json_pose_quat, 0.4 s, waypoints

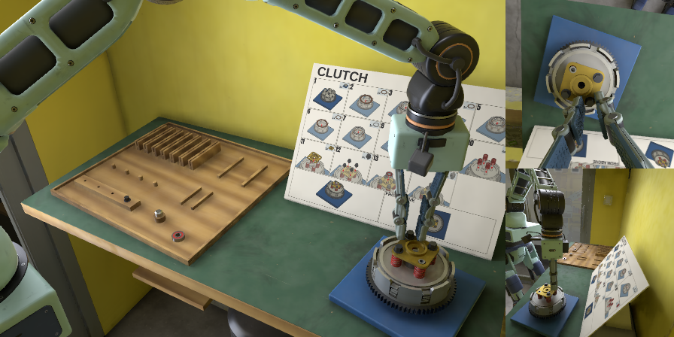R 562 -331 130, -1 -1 -100, -57 82 0, 18. Base. Camera 8 -545 610, 59 60 -54, 69 -72 -6
{"arm": {"position": [0.562, -0.331, 0.130], "rotation": [0.004, 0.299, -0.954, 0.002], "gripper": 0.018}, "base": [0.000, 0.000, 0.000]}

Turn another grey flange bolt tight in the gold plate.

{"arm": {"position": [0.563, -0.331, 0.130], "rotation": [0.002, 0.669, -0.743, 0.000]}}
